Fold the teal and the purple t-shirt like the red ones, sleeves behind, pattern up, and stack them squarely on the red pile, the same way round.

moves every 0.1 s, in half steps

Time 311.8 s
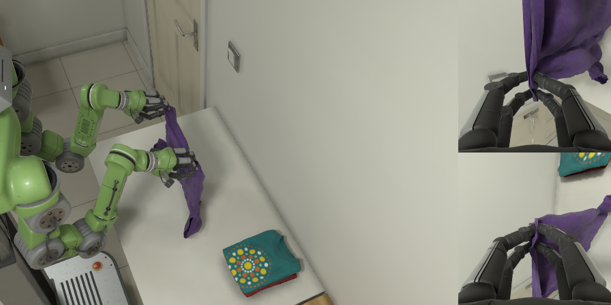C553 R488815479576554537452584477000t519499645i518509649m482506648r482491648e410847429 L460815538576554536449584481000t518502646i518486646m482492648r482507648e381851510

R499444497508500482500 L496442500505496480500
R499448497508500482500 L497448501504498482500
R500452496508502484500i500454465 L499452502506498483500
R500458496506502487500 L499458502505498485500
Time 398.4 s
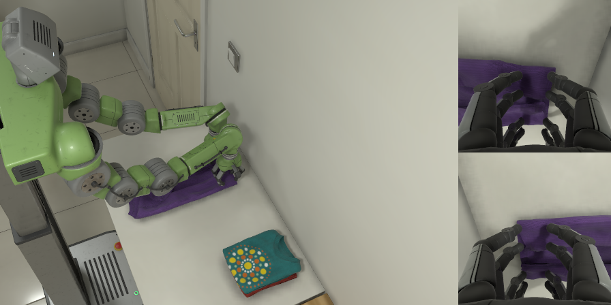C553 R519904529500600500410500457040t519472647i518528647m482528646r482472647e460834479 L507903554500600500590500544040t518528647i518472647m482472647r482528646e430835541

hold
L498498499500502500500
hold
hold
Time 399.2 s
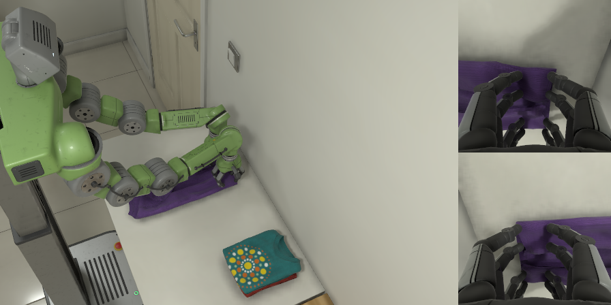C553 R519907529500600500410500456040t519472647i518528647m482528646r482472647e460835479 L507907554500600500590500543040t518528647i518472647m482472647r482528646e431834541

R500522500 L500522500
R500516500 L499516502
R498508499
hold
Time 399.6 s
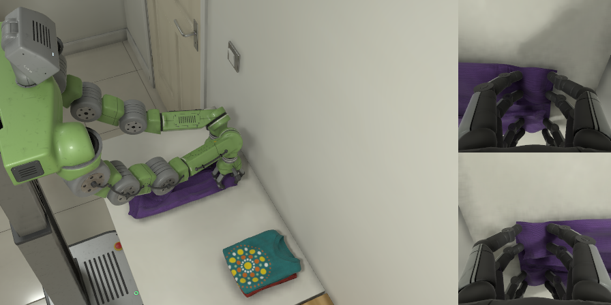C553 R519910529500600500410500456040t519472647i518528647m482528646r482472646e461834480 L507909554500600500590500543040t518528647i518472647m482472646r482528646e432834541

hold
hold
R497502497t500503500i500497500m500498501r500503500 L496502498t500497500i500503500m500502500r500498500
R495502496t500505500i500495500m500496500r500505500 L495502497t500495500i500505500m500504500r500496500
R493504497t500505500m500495500 L493502497
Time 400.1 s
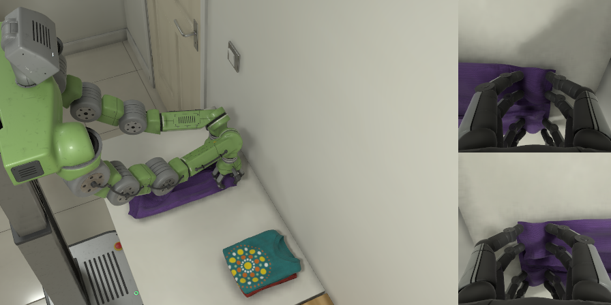C553 R519909529500600500410500457033t519476647i518525646m482526646r482475646e461834480 L507909554500600500590500543033t518524646i518475647m482474646r482526646e432834541

R491504496t500505500i500495500m500495500r500505500 L491502496t500495500i500505500m500504500r500496500
R492502494t500505500i500495500m500495500r500505500 L491502496t500495500i500505500m500504500r500496500
R492502494t500505500i500495500m500496500r500505500 L493502497t500495500i500505500m500504500r500496500
R493502497t500505500i500496500m500496500r500505500 L493502497t500495500i500505500m500504500r500496500
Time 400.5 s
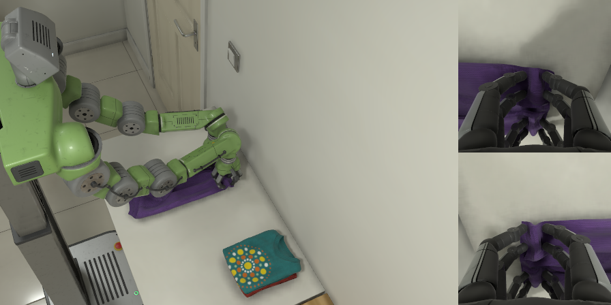C553 R518910528500600500410500457022t519482647i518520646m482521646r482480646e460836479 L506909554500600500590500543023t518518647i518480647m482479646r482522646e430835541

R493502497t500505500i500496500m500496500r500505500 L491502496t500495500i500505500r500496500
R491502496t500505500i500496500m500496500r500505500 L490502498t500495500i500505500m500504501r500495500
R491502496t500505500i500496500m500496500r500505500 L492502498t500495500i500505500
R491502496t500505500i500496500m500496500r500505500 L493502497t500495500i500505500m500503501r500495500
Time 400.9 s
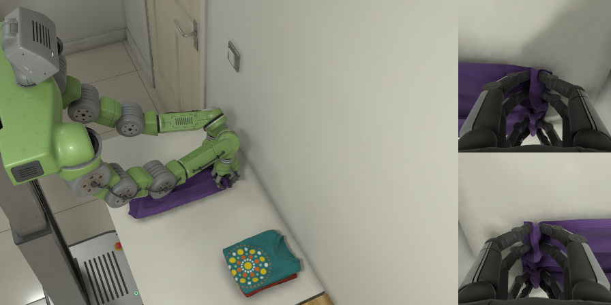C553 R517910528500600500410500457012t519488647i518516646m482517646r482485647e458837478 L505909553500600500590500543012t518513647i518485647m482483647r482518647e429836541

R492502494t500505500i500496500m500496501r500505500 L491502496t500495500i500505500m500505500r500495500
R492504494t500505500i500496500m500496501r500505500 L490504498t500495500i500505500m500505500r500495500
Rt500506500i500496500m500496500r500505500 L492504498t500495500i500505500m500505500r500495500
R495504497t500506499i500495500m500495500r500506499 Lt500494500i500506500m500505500r500494500
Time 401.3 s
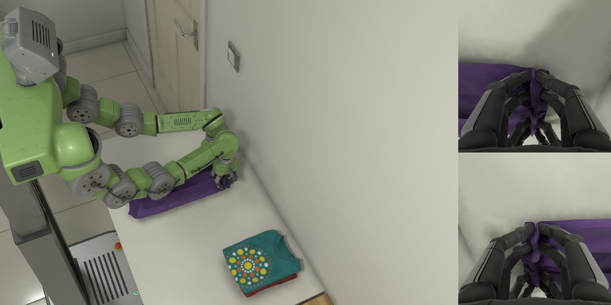C553 R516909528500600500410500456004t519493648i518513647m482513647r482488647e458837478 L504909553500600500590500543003t518508647i518489647m482487647r482515647e428837540

Rt500507499i500495500m500495500r500507499 L495504497t500494499i500506499m500505500r500494499
Rt500503499i500494499m500495500r500507499 Lt500493499i500507499m500505500r500493499
Rt500502499i500498499m500494500r500507499 Lt500497499i500503499m500506500r500493499
Rm500493499r500503499 Lm500506499r500493499
Rt500510496i500489496m500490496r500511495 Lm500507499r500492499
Rt500521489i500473486m500475485r500527484 Lt500490496i500513495m500511495r500488495
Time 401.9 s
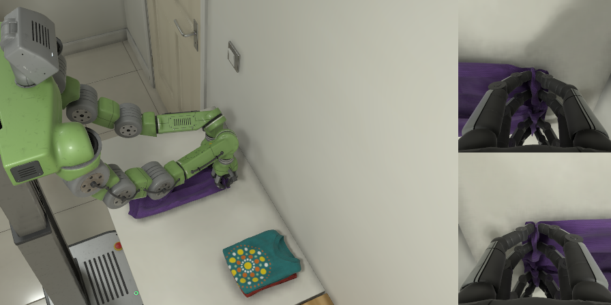C553 R516909528500600500410500456003t519493648i518512647m482510648r482490648e458837478 L504909553500600500590500543001t518507648i518489648m482490648r482512648e428837540

Rt500529481i500460474m500463473r500540472 Lt500479489i500529485m500526485r500473485
R497504497t500531479i500458471m500460471r500542469 Lt500470481i500541472m500539472r500460472
Lt500468478i500544468m500541469r500458469
Lm500540470r500459470
Lm500540471
R495502496 L496502500r500459471
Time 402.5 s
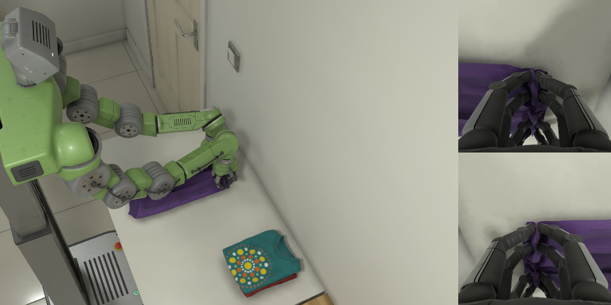C553 R516909528500600500410500456001t519495647i518512647m482509646r482491647e457837478 L504909553500600500590500543000t518505647i518490647m482492646r482510647e428837540

R495498496 L496500500
R495494497 L495496497
R495488497501500498500 L493488497501500498500
R493482497 L491482496
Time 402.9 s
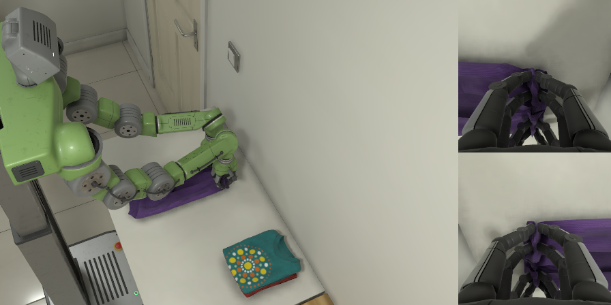C553 R516908527501600500410501456001t519495647i518512647m482509646r482492647e456838477 L503908552500600500590499543000t518505647i518490647m482492646r482510647e427838540

R489474495502500496500 L490474498502500496500
R489470495 L488470497
R487466494502500496500 L487466494502500496500
R485462493502500496500 L484462492502500496500
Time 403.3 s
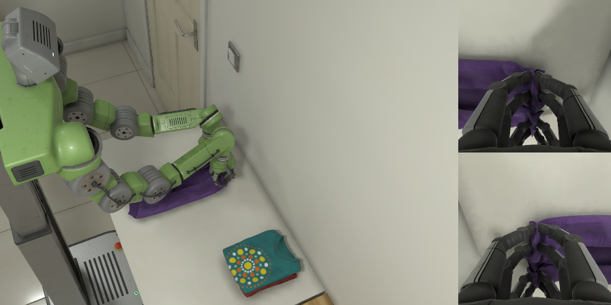C553 R514902527503600502410503456001t519495647i518512647m482509646r482492647e453840475 L502902552503600501590497543000t518505647i518490647m482492646r482510647e423840539

R480460491502500496500 L480458491502500496500
R475454488503500495500 L476454489503500495500
R469452486503500495500 L471452487503500495500
R466452484503500495500 L466452484505500494500
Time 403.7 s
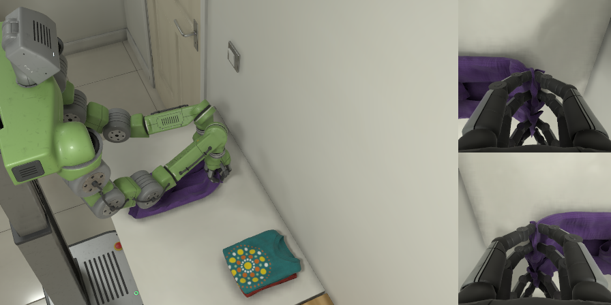C553 R509893524507600504410508457001t519495647i518512647m482509646r482492647e448842471 L497893550507600503590492543000t518505647i518490647m482492646r482510647e416842537

R464452483503500493500 L464452483505500494500
R462454482504500491500 L460454482503500493500i500543469
R458456481504500491500 L458456481504500491500
R456460482504502491500 L456460480504500491500
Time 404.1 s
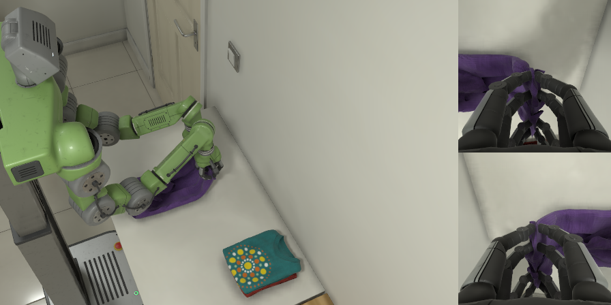C553 R501883521513599507411515457001t519495647i518511647m482509646r482492647e440844465 L489883546514599506589485543000t518505647i518490647m482492646r482510647e407844535

R455464479504500491500 L455462479504500491500
R451470477504500491500 L453470478506500492500
R449476477503500493500 L451478477506500492500
R447482476503500493500 L447482476503500493500
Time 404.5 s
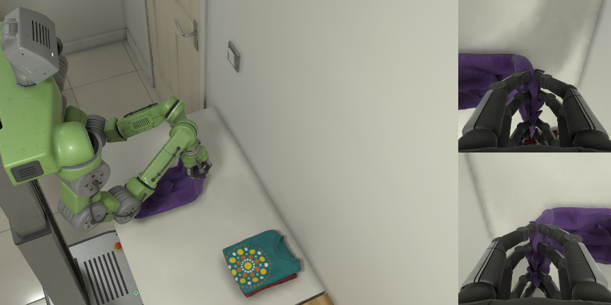C553 R492877516520597510412523458001t518495647i518511646m482509646r482491647e431846458 L480877542521597510588477542000t518505647i518490647m482492646r482510647e396846532

R446484475502500490500 L444484474503500493500
R444486474502500490500 L444486474503500493500
R444490474503500493500 L445490472504500491500
R444496474503500495500 L445496472503500493500
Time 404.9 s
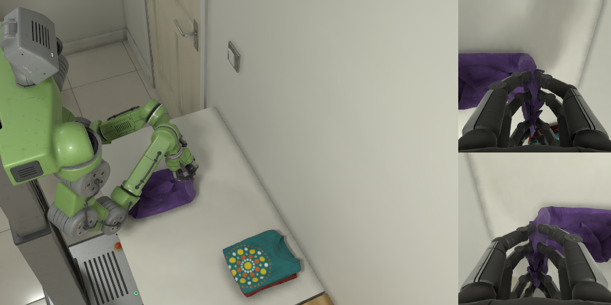C553 R480874511527595513414530459001t519495647i518511646m482509646r482491647e421848448 L468874536527595513586470541000t518505647i518490647m482492646r482510647e383848531

R444502474503500495500 L444502474503498495500
R445510472503500493500 L446508475504500495500
R446516473503500493500 L446516475504500495500
R446522475503500495500 L446522475503500495500
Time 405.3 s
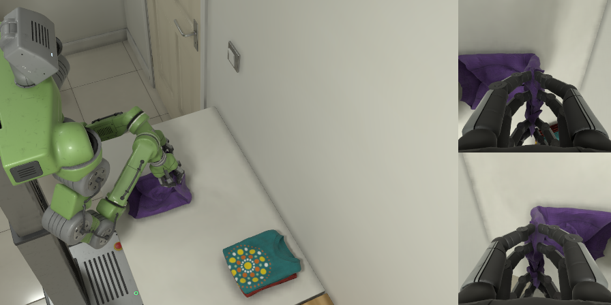C553 R469875506532594515416535459001t519495647i518511646m482509646r482491647e413849436 L457875531531594515585465540000t518505647i518490647m482492646r482510647e369850532

R447526476502500496500 L447526476503500495500
R449530477502500496500 L449530477502500496500
R453530478 L453530478
R455532479 L455534479
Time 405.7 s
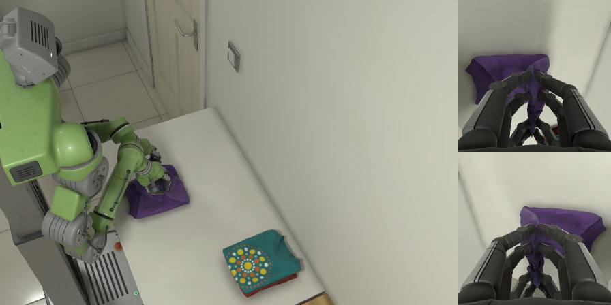C553 R458881501534593516417538460001t519495647i518511646m482509646r482491647e409850424 L446881526534593517584462540000t518505647i518490647m482492646r482510647e357851537

R457536478 L456536480500500500500
R461540480 L461540480
R464542483 L463542481
R467542485 L467542485
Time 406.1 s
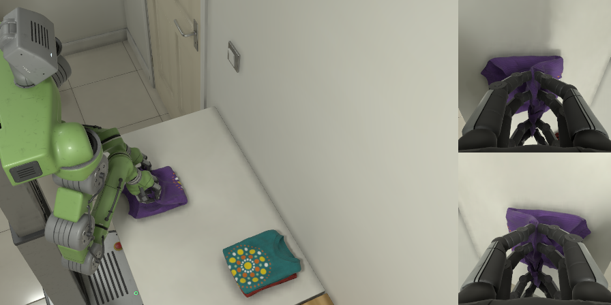C553 R450890497534593516417538460001t519495647i518511646m482509646r482491647e409849414 L438889522534593517583462540000t518505647i518490647m482492646r482510647e349850543

R471540487 L471538487
R475534488 L475536488
R478532490 L478532490
R484528492 L484528492
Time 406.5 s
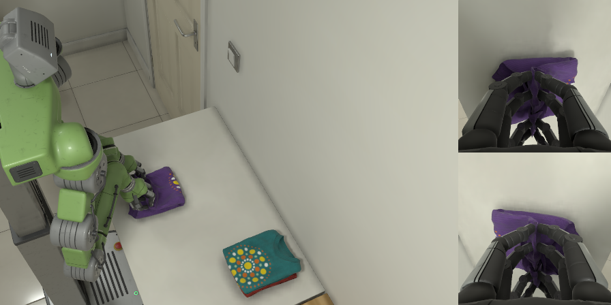C553 R444897494534593516417538460001t519495647i518511646m482509646r482491647e412848409 L432897519534593517583462540000t518505647i518490647m482492646r482510647e346849549

R487524494 L487524494
R489518495 L489518495
R491516496 L491516496
R495512496 L495512497
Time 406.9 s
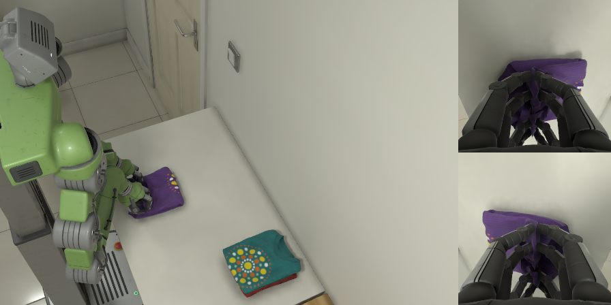C553 R442902493534593516417538460001t519495647i518511646m482509646r482491647e413848407 L430902518534593517584462540000t518505647i518490647m482492646r482510647e345849551

R496506498 L498506499
R498502499 L498502499
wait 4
L500500500
L502502501
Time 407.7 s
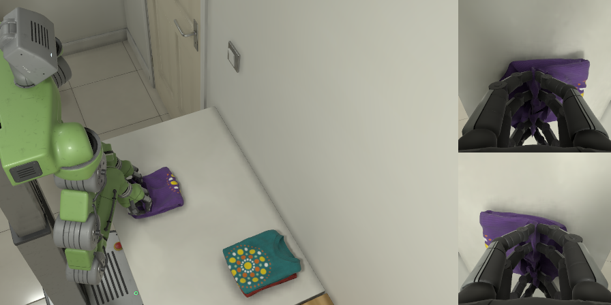C553 R442903493534593516417538460001t519495647i518511646m482509646r482491647e413848406 L429902518534593516584463540000t518505647i518490647m482492646r482510647e345849551

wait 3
Rm500461472r500541470 Lt500469479m500539472r500459471
Rt500522486i500468481m500470481r500532479 Lt500478486i500533479m500530481r500468480
Rt500501495i500490494m500493494r500508493 Lt500499495i500510493m500507494r500491493
Rt500484499i500510500m500512500r500488499 Lt500516499i500489499m500487500r500511499
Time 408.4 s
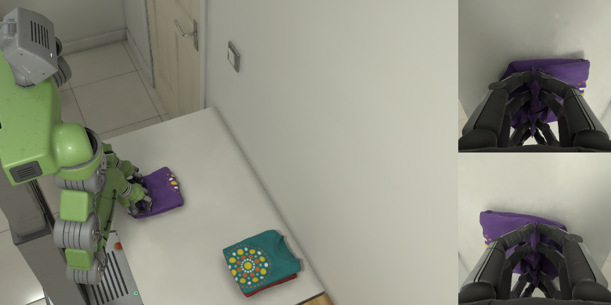C553 R442903493534593516417538460002t518493647i518510646m482509646r482491647e413848406 L430903518534593516584463540000t518507647i518491647m482492646r482511647e345849551

Rt500482500i500515501m500516501r500484500 Lt500518500i500484500m500483501r500514500
Rt500483501i500518502m500517502r500483501 Lt500518501i500481501m500482502r500516501
Rt500494500i500508501m500509501r500491501 Lt500507500i500491501m500491501r500508501
Ri500502500m500502500r500498500 Lt500501500i500498500m500498500r500502500
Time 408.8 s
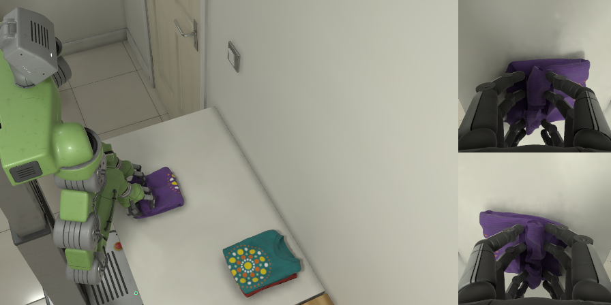C553 R442903493534593516417538460035t518474646i518525647m482525647r482475646e413848406 L430903518534593517584463540035t518526646i518475646m482475646r482525646e345849551

Rt500502500i500499500 Lt500499500
Lt500495499i500507498m500508498r500492498
Lt500491497i500514496m500514496r500486496
Lt500491497i500514496m500514496r500486496
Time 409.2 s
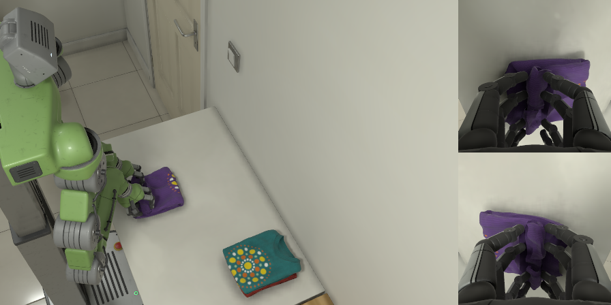C553 R442903493534593516417538460032t518476646i518524647m482524646r482475646e413848406 L430903518534593517584462540018t518518644i518484644m482484644r482516644e345849551

Lt500495499i500507498m500507498r500493498
L498500499t500499501i500500501m500501501r500499501
R498502499 L496500498t500501502i500497502m500498502r500502502
R493504497499500502500 L493502497499500502500i500496502m500498502r500503502
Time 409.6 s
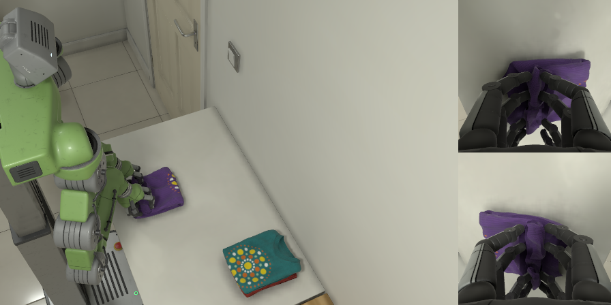C553 R441903493534593516417538460032t518476646i518524647m482524646r482475646e414848406 L429903518534593517584463540014t518516645i518487644m482487645r482513644e345849552

R489504495498500504500 L489504495498500504500i500498502m500498501
R485504493497500505500 L485504493497500505500i500498501m500499501
R482504492497500507500 L482504492497500507500i500499501m500499501r500501501
R480504491497500507500 L481504489497500507500t500501501m500499501r500501501
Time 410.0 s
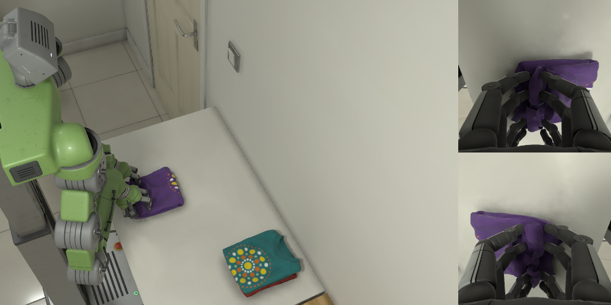C553 R438904491530594514415533459032t518476646i518524647m482524646r482475646e414848406 L426904516529594515585467541017t518517646i518484646m482485646r482515646e345849552

R478504490497500507500 L479504488497500507500i500499501
R476502489497500507500 L478504490497500507500
R476502489497500507500 L476502489495500506500t500499500
R478502490497500505500 L476502489496500505500
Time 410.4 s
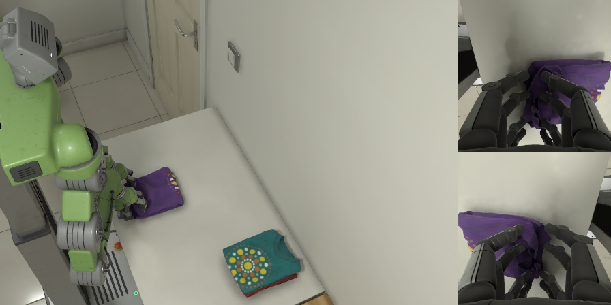C553 R433905489525596512414528458032t518476646i518524647m482524646r482475646e416847405 L421905514525596512586472542018t518517646i518483646m482484646r482516646e345848554

R477502487497500505500 L476502489497500505500
R475500486497500505500 L476500489497500505500t500502500i500498500m500497500r500503500
R475500488497500505500 L475500486497500505500t500507500i500493500m500492500r500508500
R475500488 L474500486i500493500
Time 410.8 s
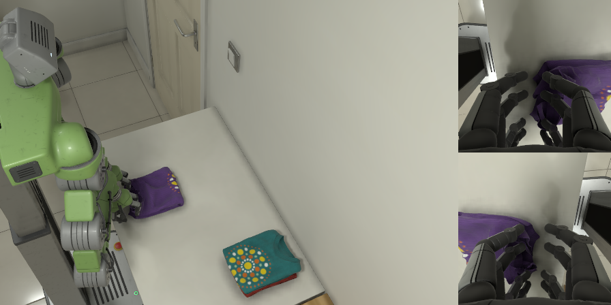C553 R428905486522597511413525458032t518476646i518524647m482524646r482475646e419846403 L416905511522597511587476542026t518521646i518480646m482480646r482520646e346847557

R475500488498500504500 L475500488498500504500
R480500491 L482498492
R487498494 L487498494
R491494496499500502500 L491494496
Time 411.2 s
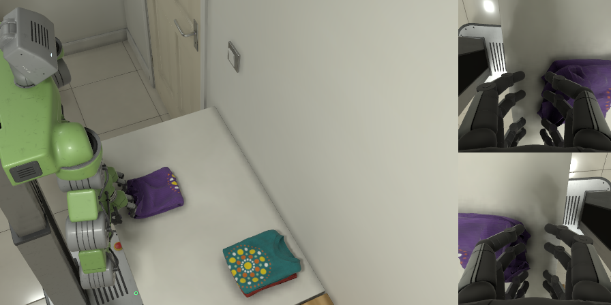C553 R424904484521597510412523458032t518476646i518524647m482524646r482475646e423846402 L412904510521597510588477542032t518524646i518476647m482476646r482524646e348847561

R493488497 L493488497
R495480497 L495480497
R496474498 L495474497
R496472498 L496472498
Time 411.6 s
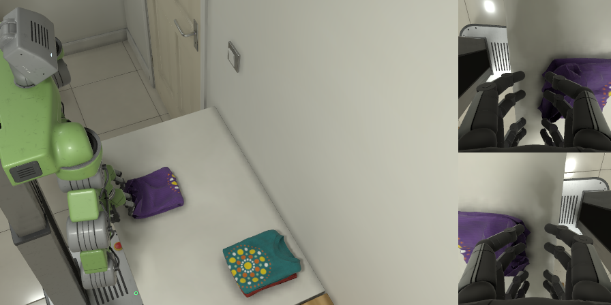C553 R423900484520597510412523458032t518476646i518524647m482524646r482475646e424845402 L411900509521597510588477542032t518524646i518476647m482476646r482524646e349846562

R498470499 L498470499
R498472499 L498472499
R500476500 L500478500
R500484500 L501484498
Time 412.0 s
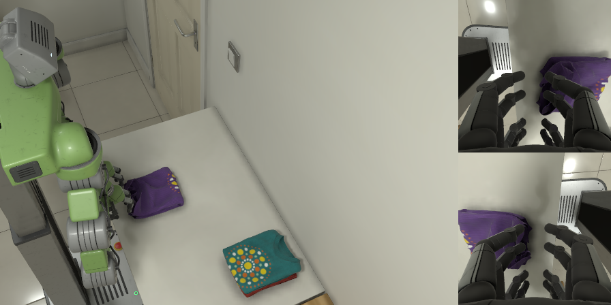C553 R423895484520597510412523458032t518476646i518524647m482524646r482475646e424844403 L411895509521597510588477542032t518524646i518476647m482476646r482524646e349846562

R500490500 L500490500
L500494500
L500498500
hold
hold
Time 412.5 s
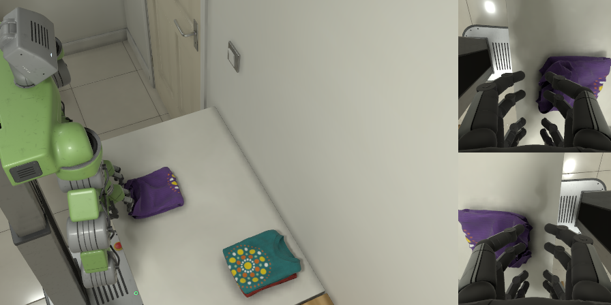C553 R423894484520597510412523458032t518476646i518524647m482524646r482475646e424844403 L411894509521597510588477542032t518524646i518476647m482476646r482524646e350845561

hold
R504498500t500499500i500501500m500501500r500499500 L504498502499500502500t500506500i500494500m500494500r500506500
R509496500 L506498501498500504500t500512500i500488500m500488500r500512500
R517494501499500502500 L513496501497500505500t500513500i500487500m500487500r500513500
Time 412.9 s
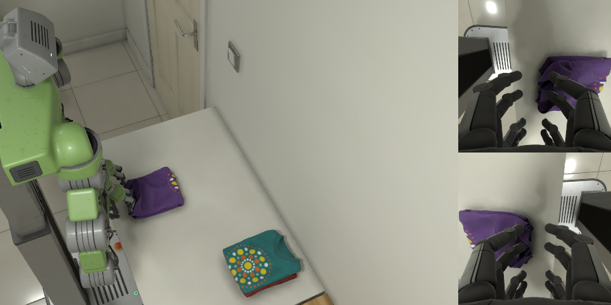C553 R424893484520597510412522458034t518475646i518525647m482525646r482475646e423844403 L411894509519598509588479542047t518532646i518469647m482469646r482531646e349846560

R526492501498500504500 L519494502497500507500
R537488502497500505500 L528494502495500511500
R545486503497500505500 L532494502494500513500
R550488506497500507500 L536494503494500513500
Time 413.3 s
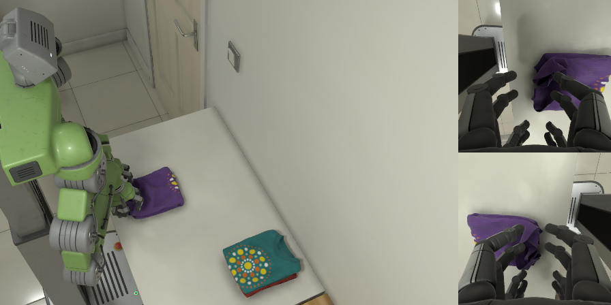C553 R432891484516598508411518457034t518475646i518525647m482525646r482475646e413844404 L417892509511599505589488543059t518538646i518463647m482463646r482537646e349847551

R552490506497500507500 L536494503494500513500
R553494509496500505500 L536496503494500513500
R555498510496500505500 L533498504495500511500
R555500510497500505500 L536502503495500511500
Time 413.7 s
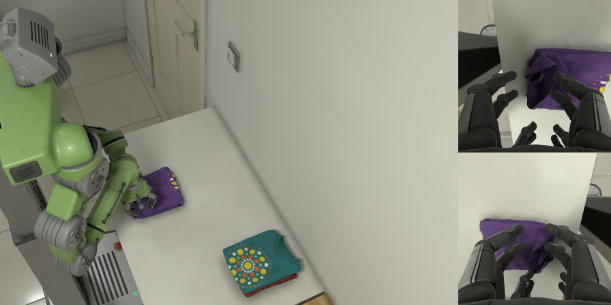C553 R443890486511599505411512457034t518475646i518525647m482525646r482475646e404846414 L424892510502600501590498543059t518538646i518462647m482463646r482537646e354849541

R555498510497500505500 L536504503495500511500
R554498512496500505500 L534504503496500509500
R553498514496500505500 L530506503497500507500
R552500515497500505500 L526510501494500508500
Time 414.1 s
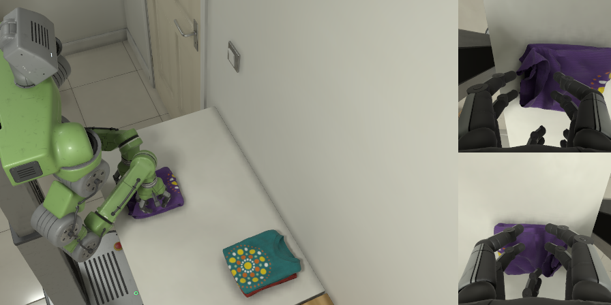C553 R454890488506600503410507456034t518475646i518525647m482525646r482475646e405847426 L431893510495600498590506543059t518538646i518462647m482463646r482537646e362849535

R552500517497500505500 L520512500494500508500
R549500518497500505500 L511516501497500507500
R544500520497502505500 L504522500497500505500
R535500519497502503500 L501526498498500504500
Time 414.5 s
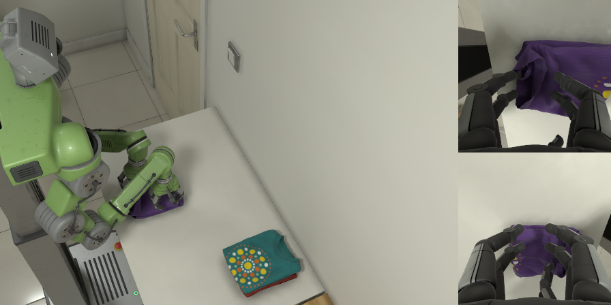C553 R465890492501600501410502457034t518475646i518525647m482525646r482475646e411848437 L433897510489599495590512543059t518538646i518462647m482463646r482537646e367850533

R526500514497500501500 L497528497498500504500
R518502508499500502500 L497522497
R511500505 L498512499
R504500502 L498504499
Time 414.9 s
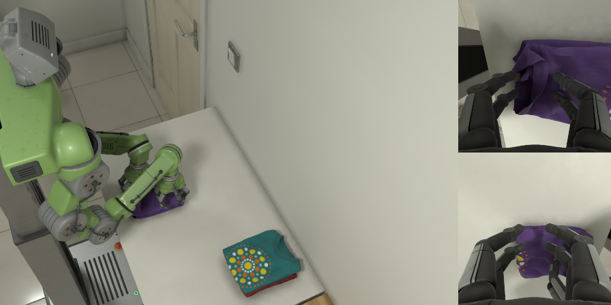C553 R468891494500600500410500457034t518475646i518525647m482525646r482475646e415847441 L433901510488599494589514543059t518538646i518462647m482463646r482537646e367851533

hold
hold
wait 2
L497500501
L495502502
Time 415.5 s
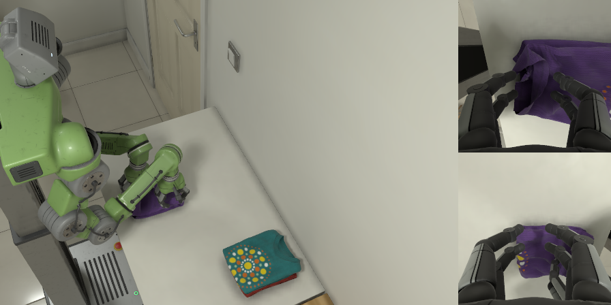C553 R468891494500600500410500457034t518475646i518525647m482525646r482475646e415847441 L433902510488599494589513543059t518538646i518462647m482463646r482537646e367851533

L493502501
L490502502
L487502500
L483502499
